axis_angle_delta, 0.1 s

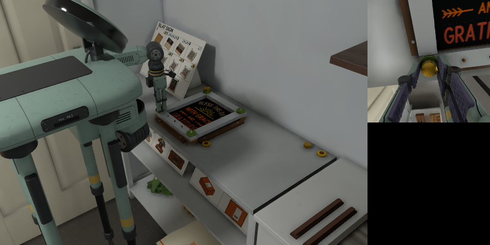R 477 206 68, -1 0 -100, -15 -99 0, 31. Base. Camera -187 -972 848, 46 70 -55, 81 -58 -5

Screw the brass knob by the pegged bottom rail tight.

position: 0.0 0.0 0.0; rotation: 0.00 -0.01 1.00 29.3
